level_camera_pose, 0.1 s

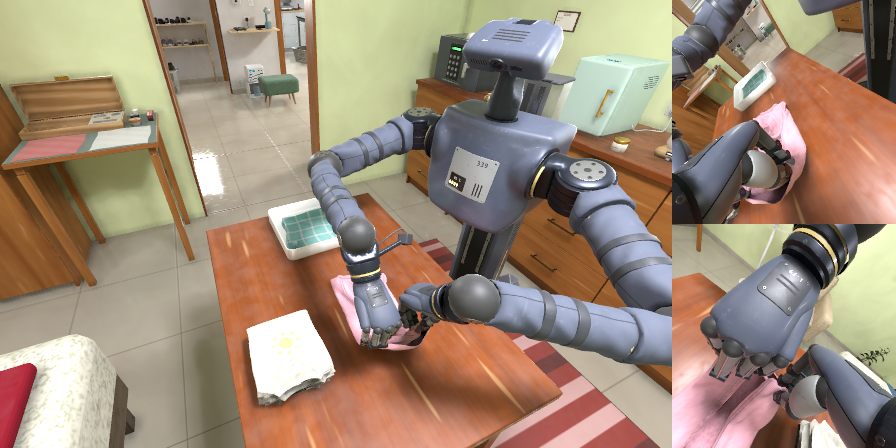R 92 585 395, 0 100 0, 38 0 -93, 0, tips 15 36 124, 21 50 125, 3 45 124, -13 47 121, -27 49 109. L 184 584 431, 1 100 0, 38 -1 -92, 0, tips 13 -41 124, 22 -50 126, 4 -53 125, -13 -47 122, -27 -49 109. Base. Camera 679, 0 60 80, 100 0 0
R523646349500600500538500407000t500500500i500500500m500500500r500500500l500500500 L546646358501600500538499408000t500500500i500500500m500500500r500500500l500500500 B500500500

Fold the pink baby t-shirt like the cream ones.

R522643352501600498538498407000t504534483i497478489m502493495l500501500 L545643361501600498538497407000t507464480i496522489m501509496l500499500
